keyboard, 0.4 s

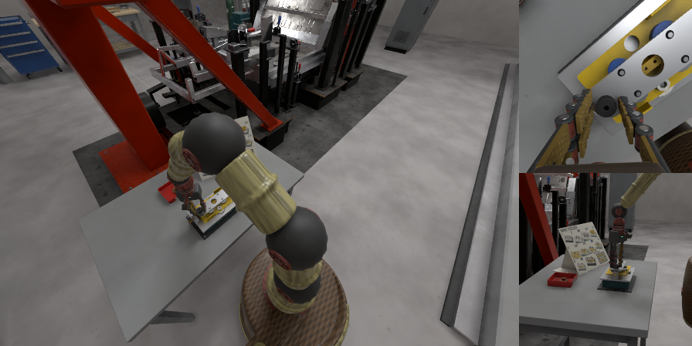R -298 794 420, 0 100 0, 99 0 16, 36. Base. Camera 923, 0 77 64, 100 0 0

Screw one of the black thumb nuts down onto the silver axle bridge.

> q48
